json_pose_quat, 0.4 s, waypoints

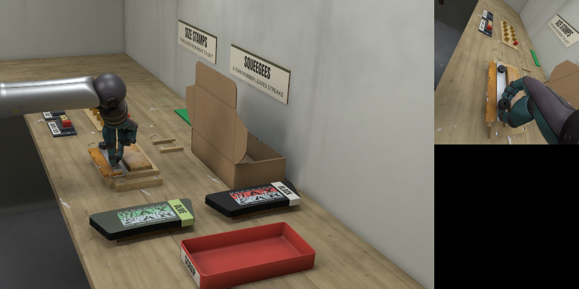R 617 -68 67, -1 -2 -100, 16 99 -2, 28, tips 15 26 124, 24 70 125, 6 68 125, -11 42 56, -22 42 51. Base. Camera 684 -1385 631, 14 92 -37, 99 -13 4
{"arm": {"position": [0.617, -0.068, 0.067], "rotation": [0.003, -0.082, -0.997, 0.009], "gripper": 0.028, "thumb": [0.015, 0.026, 0.124], "index": [0.024, 0.070, 0.125], "middle": [0.006, 0.068, 0.125], "ring": [-0.011, 0.042, 0.056], "little": [-0.022, 0.042, 0.051]}, "base": [0.000, 0.000, 0.000]}

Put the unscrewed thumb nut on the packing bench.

{"arm": {"position": [0.616, -0.066, 0.068], "rotation": [0.002, -0.523, -0.852, 0.001], "gripper": 0.029, "thumb": [0.015, 0.025, 0.124], "index": [0.024, 0.068, 0.125], "ring": [-0.010, 0.040, 0.061], "little": [-0.021, 0.039, 0.058]}}
